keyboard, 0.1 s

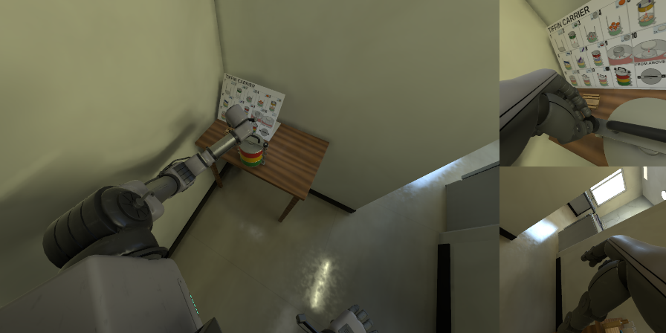R 318 727 -172, 44 88 -19, 78 -27 56, 96, tips 15 -12 123, 26 105 124, 5 106 125, -16 106 122, -40 102 103. L -59 668 607, 1 100 -1, 21 -1 -98, 6, tips 15 -37 124, 21 -57 125, 5 -58 125, -11 -40 66, -27 -37 60. Base. Head 55 60. Camera 883, 0 87 50, 100 0 0

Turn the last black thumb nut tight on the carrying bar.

L> d1 r1 q13
